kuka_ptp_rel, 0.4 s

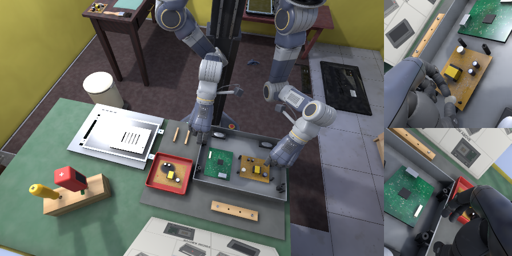R joints 82 -38 -102 120 -48 -83 5, 403 -64 942, 0 0 -100, 99 -16 0, 39, tips 15 20 124, 23 74 126, 6 74 125, -10 40 66, -21 39 59. L joints 25 18 -16 103 31 -95 -38, 466 197 893, -3 2 -100, -77 63 3, 3, tips 17 -33 107, 19 -57 108, 7 -45 63, -10 -43 56, -22 -42 51. Torso joints 600. Base. Camera 760 -86 1576, -52 -3 -86, -8 100 1

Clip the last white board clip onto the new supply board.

R: GRIP(39.7)
L: PTP_REL {A1 -0.13, A2 0.02, A3 -0.07, A4 -0.14, A5 -0.07, A6 0.18, A7 0.10}
L: GRIP(0.0)
